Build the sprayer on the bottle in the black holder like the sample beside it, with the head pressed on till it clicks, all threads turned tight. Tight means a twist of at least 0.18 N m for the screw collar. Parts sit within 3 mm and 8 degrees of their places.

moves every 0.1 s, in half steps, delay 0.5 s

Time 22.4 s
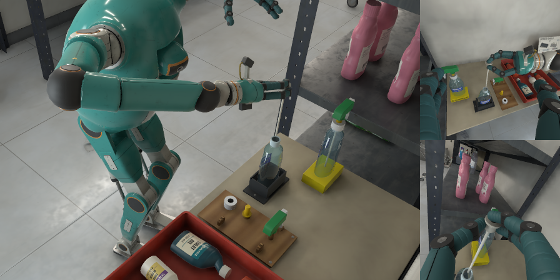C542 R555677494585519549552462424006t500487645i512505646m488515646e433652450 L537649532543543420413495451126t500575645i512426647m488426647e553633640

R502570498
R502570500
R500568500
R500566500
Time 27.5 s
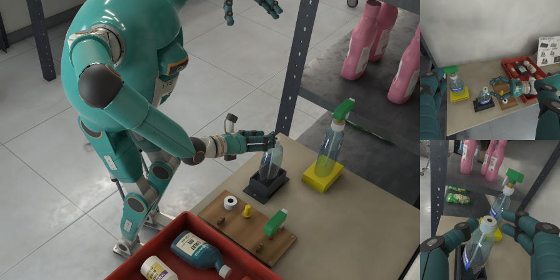C542 R549718491585519549552462424033t500474645i512525646m488525646e449652453 L537649532543543420413495451126t500575645i512426647m488426647e553633640

R495500474494506504500
R493500466492508506500
R490498458490510508500e476482499
R488498450488512510500e472482499
R486498446488514510500e466484497
R482498439490516510500
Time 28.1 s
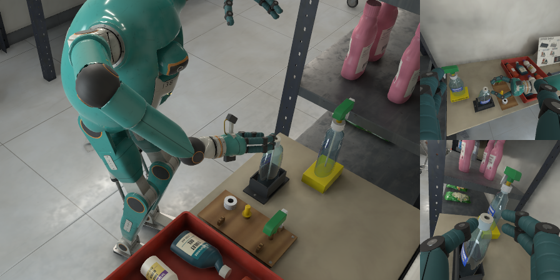C542 R548718488586521547551461423033t500474645i512525646m488525646e448651453 L537649532543543420413495451126t500575645i512426647m488426647e553633640

R476502433491518514500
R472504431491520514500e452494498
R469502429493522514500e450496500
R465506429495524516500e448504498
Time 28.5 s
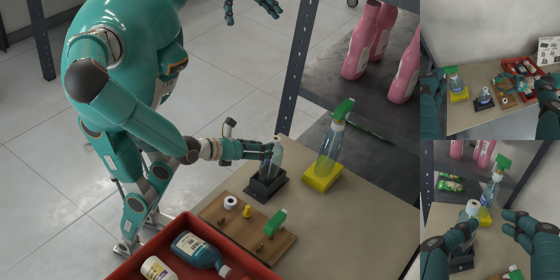C542 R546717479588530538548458423033t500474645i512525646m488525646e442649452 L537649532543543420413495451126t500575645i512426647m488426647e553633640

R464512433497524516500e444516494
R462510437499524514500e446516496
R458522445503524516500e452524496
R460530455505524518500
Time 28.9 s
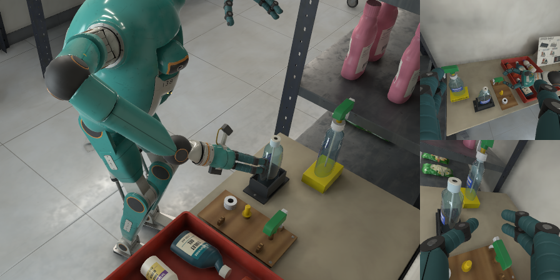C542 R541718464589540523541457419033t500474645i512525646m488525646e433647452 L537649532543543420413495451126t500575645i512426647m488426647e553632640

R465536463507524518500
R467540475509520518500e468546491
R473542485513520520500e474552487
R482544493515520519500e484558487
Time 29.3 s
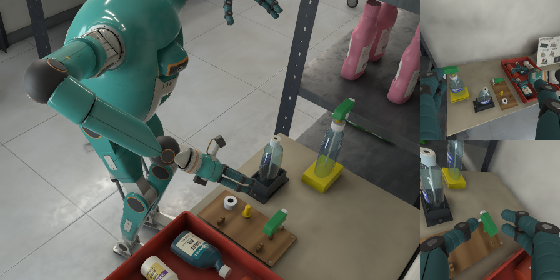C542 R532721449586551507531460414033t500474645i512525646m488525646e422649451 L537649532543543420413495451126t500575645i512426647m488426647e553633640

R490544502517520517500e495560486
R494548510519518519500e503562486
R501544520517516519500e513560486
R507542530515512517500e522554491
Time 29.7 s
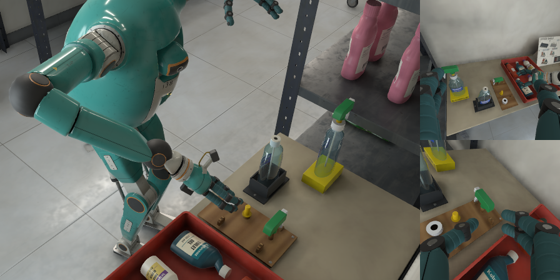C542 R524729442578562496521469407033t500474645i512525646m488525646e413657449 L537649532543543420413495451126t500575645i512426647m488426647e553633640

R511538538513510518500e530550491
R515528539511508518500e534544491
R517528541511508518500e544546492
R519524537511510518500e544538492
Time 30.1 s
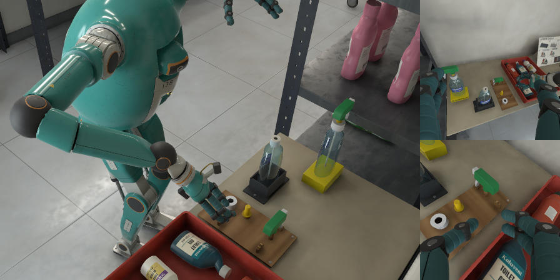C542 R522739443568573495511483402033t500474645i512525646m488525646e411670447 L537649532543543420413495451126t500575645i512426647m488426647e553633640

R525506529508514514500e548530496
R523512527509516516500e548532496
R523502523506516512500e546520498
R521502521504514512500e544518500
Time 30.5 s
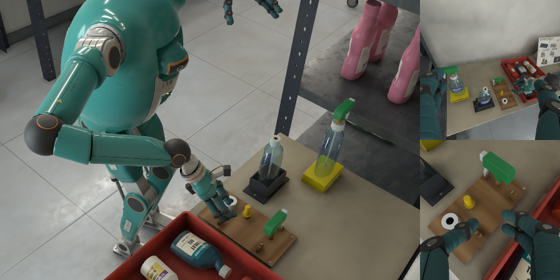C542 R524746450559580497505492400033t500474645i512525646m488525646e417681445 L537649532543543420413496451126t500575645i512426647m488426647e553632640

R519496519502510510500e540514501
R517498519500508508500e536512501
R513500516500508506500e530508501
R510494512500506504500
